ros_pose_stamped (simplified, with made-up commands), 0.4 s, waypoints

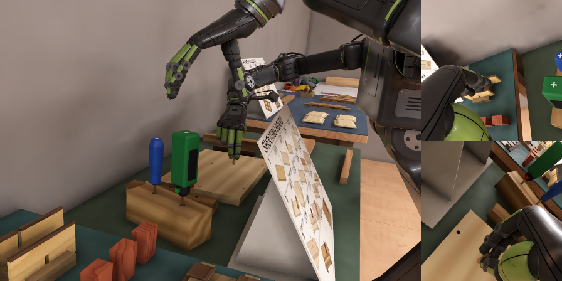R 426 -1 98, 1 12 -99, 3 99 12, 0, tips 15 40 124, 24 55 126, 6 54 125, -10 41 63, -21 39 58. L 441 395 320, 1 0 -100, -98 -20 0, 96, tips 15 12 123, 21 -106 124, 4 -106 125, -13 -107 122, -28 -104 102. Base. Camera 327 1016 408, 16 -95 -26, -98 -18 7
right_pose: {position: {x: 0.4264, y: -0.0013, z: 0.0983}, orientation: {x: 0.016, y: 0.998, z: 0.059, w: 0.002}}
right_gripper: {position: 0.0000}
right_thumb: {thumb_x: 0.0148, thumb_y: 0.0399, thumb_z: 0.1243}
right_index: {index_x: 0.0235, index_y: 0.0552, index_z: 0.1255}
right_middle: {middle_x: 0.0058, middle_y: 0.0539, middle_z: 0.1255}
right_ring: {ring_x: -0.0100, ring_y: 0.0406, ring_z: 0.0634}
right_little: {little_x: -0.0214, little_y: 0.0392, little_z: 0.0576}
left_pose: {position: {x: 0.4411, y: 0.3952, z: 0.3203}, orientation: {x: -0.776, y: 0.631, z: -0.002, w: 0.001}}
left_gripper: {position: 0.0960}
left_thumb: {thumb_x: 0.0151, thumb_y: 0.0120, thumb_z: 0.1231}
left_index: {index_x: 0.0211, index_y: -0.1057, index_z: 0.1242}
left_middle: {middle_x: 0.0040, middle_y: -0.1062, middle_z: 0.1253}
left_ring: {ring_x: -0.0125, ring_y: -0.1069, ring_z: 0.1215}
left_little: {little_x: -0.0281, little_y: -0.1044, little_z: 0.1022}
base: {forward: 0.0000, left: 0.0000, turn_left: 0.000}

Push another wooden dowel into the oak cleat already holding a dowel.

right_pose: {position: {x: 0.4795, y: 0.1308, z: 0.0993}, orientation: {x: 0.096, y: 0.993, z: 0.065, w: 0.013}}
right_gripper: {position: 0.0003}
right_thumb: {thumb_x: 0.0152, thumb_y: 0.0427, thumb_z: 0.1235}
right_index: {index_x: 0.0231, index_y: 0.0535, index_z: 0.1249}
right_middle: {middle_x: 0.0063, middle_y: 0.0530, middle_z: 0.1254}
right_ring: {ring_x: -0.0100, ring_y: 0.0407, ring_z: 0.0636}
right_little: {little_x: -0.0212, little_y: 0.0393, little_z: 0.0581}
left_pose: {position: {x: 0.4407, y: 0.3960, z: 0.3203}, orientation: {x: -0.776, y: 0.631, z: -0.003, w: 0.001}}
base: {forward: 0.0000, left: -0.0002, turn_left: 0.000}
